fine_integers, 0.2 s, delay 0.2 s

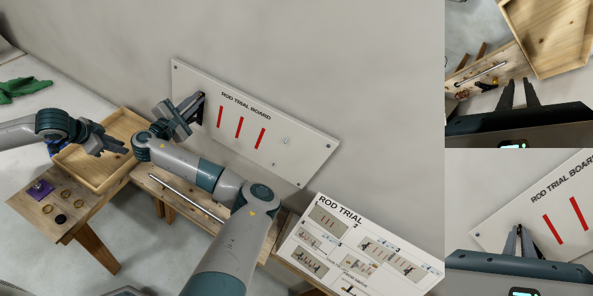R 771 10 380, 99 -14 0, -10 -72 -68, 12. L 578 206 196, 51 -28 -81, 48 88 0, 25. Base. Camera 180 -244 951, 60 14 -79, 39 -91 14
77127,1009,38003,-17704,8483,-18719,1173,57803,20592,19591,6204,24587,-2045,2462,0,0,0

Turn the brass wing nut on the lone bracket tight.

77151,954,37998,-9926,13854,-11741,675,57823,20621,19556,6200,24591,-2049,2462,5,3,2
